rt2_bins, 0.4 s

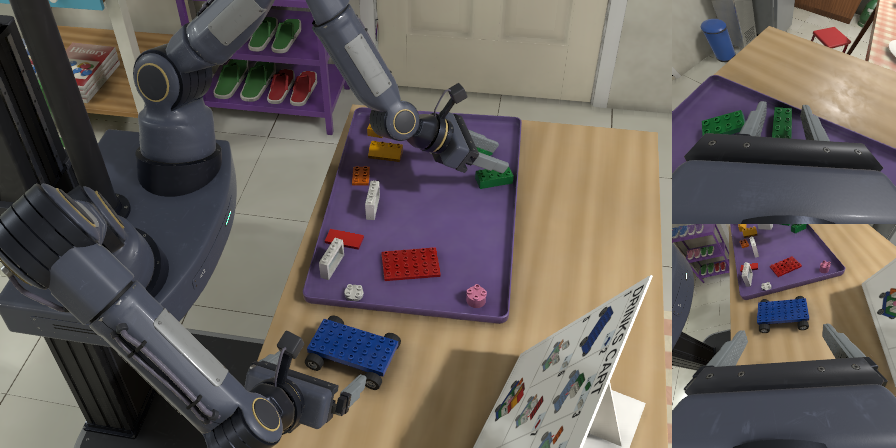R 449 -308 120, 15 81 -57, 98 -19 0, 110. L 642 249 66, 77 32 -54, 39 -92 0, 50. Base. Camera 691 -958 1093, -21 68 -71, 97 22 -7

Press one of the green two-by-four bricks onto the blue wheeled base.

0 128 128 128 128 128 128 0 128 128 117 128 128 128 140 128 128 128
